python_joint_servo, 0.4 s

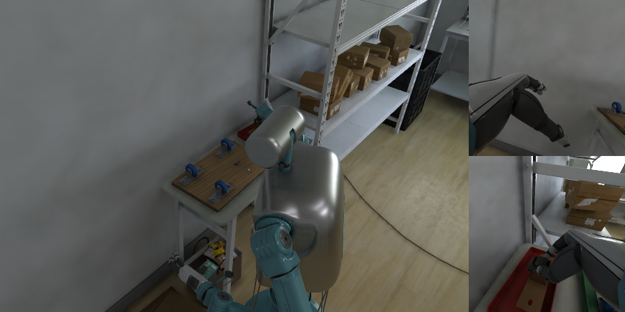R joints -3 54 39 70 11 -65 101, 311 -840 114, 46 -29 -84, -54 -84 0, 6, tips 15 33 123, 16 63 124, 7 45 62. L joints -31 32 9 135 90 -21 -8, 362 183 162, 33 -82 -47, -91 -13 -40, 96, tips 15 12 123, 21 -106 124, 4 -106 125. Torso joints 265. Base. Camera 12 957 1316, 19 -76 -63, -97 -24 0
right.servo_j([-0.051, 0.938, 0.685, 1.218, 0.198, -1.135, 1.760])
right.gripper.move(0.006)
right.move_thumb(0.015, 0.033, 0.123)
right.move_index(0.016, 0.063, 0.124)
right.move_middle(0.007, 0.045, 0.062)
left.servo_j([-0.542, 0.567, 0.149, 2.362, 1.574, -0.370, -0.140])
left.gripper.move(0.096)
left.move_thumb(0.015, 0.012, 0.123)
left.move_index(0.021, -0.106, 0.124)
left.move_middle(0.004, -0.106, 0.125)
torso.move(0.265)
base.move(0.000, 0.000, 0.000)

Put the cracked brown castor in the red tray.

right.servo_j([-0.002, 0.915, 0.628, 1.146, 0.163, -1.071, 1.784])
right.gripper.move(0.000)
right.move_thumb(0.020, 0.069, 0.105)
right.move_index(0.023, 0.027, 0.105)
right.move_middle(0.006, 0.044, 0.063)
left.servo_j([-0.543, 0.567, 0.150, 2.362, 1.578, -0.370, -0.143])
